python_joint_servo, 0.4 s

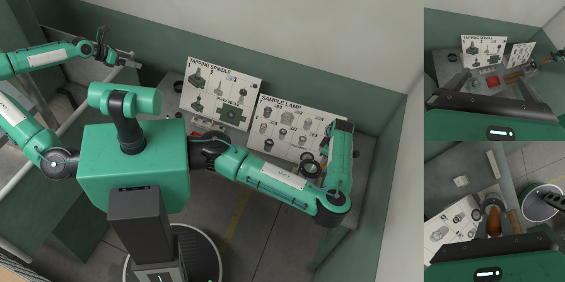R joints 89 129 -99 106 -90 80 110, 167 -730 1082, 2 3 -100, -73 68 1, 25. L joints 126 44 -117 113 135 -28 173, 562 43 1345, 23 -78 -58, -85 -45 27, 110. Torso joints 791. Base. Camera -562 -188 2283, 59 -5 -81, -9 -100 -1
right.servo_j([1.557, 2.251, -1.726, 1.846, -1.575, 1.402, 1.917])
right.gripper.move(0.025)
left.servo_j([2.199, 0.776, -2.038, 1.976, 2.352, -0.495, 3.012])
left.gripper.move(0.110)
torso.move(0.791)
base.move(0.000, 0.000, 0.000)

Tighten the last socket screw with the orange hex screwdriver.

right.servo_j([1.561, 2.262, -1.726, 1.866, -1.599, 1.386, 2.778])
right.gripper.move(0.000)
left.servo_j([2.201, 0.775, -2.036, 1.973, 2.354, -0.498, 3.013])
torso.move(0.789)
